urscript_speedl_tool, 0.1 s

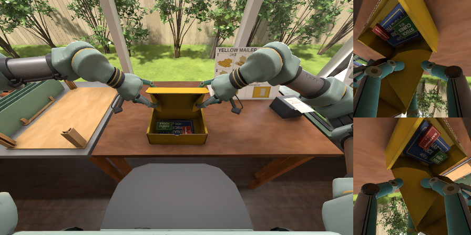R 104 306 390, -54 78 33, -84 -52 -15, 42, tips 0 -29 146, 24 14 146, -26 16 147. L -101 305 391, 54 77 32, -84 52 16, 41, tips 0 29 147, 23 -13 146, -26 -15 147. Base. Head 0 46. Camera 1219, 0 72 69, 100 0 0

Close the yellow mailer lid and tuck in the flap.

speedl(in_tool([0.026, -0.017, -0.003, -0.11, 0.05, -0.62]), a=5) # right
rq_move(206) # right
set_thumb([0.000, 0.000, 0.000]) # right
set_index([0.000, 0.000, 0.000]) # right
set_middle([0.000, 0.000, 0.000]) # right
speedl(in_tool([0.030, 0.016, -0.003, 0.12, 0.01, 0.64]), a=5) # left
rq_move(187) # left
set_thumb([0.000, 0.000, 0.000]) # left
set_index([0.000, 0.000, 0.000]) # left
set_middle([0.000, 0.000, 0.000]) # left
set_base([0.000, 0.000, 0.00])
set_head([0.00, 0.00])
